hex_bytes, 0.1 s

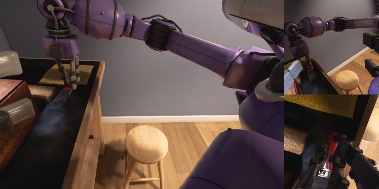R -249 300 483, 0 100 1, 99 0 12, 20. L -183 96 166, 44 11 89, 90 -1 -44, 128. Camera 1251, 5 58 82, 100 -9 0

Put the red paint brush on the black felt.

7FA7FC8927FA7FB809F07800800800800800800000
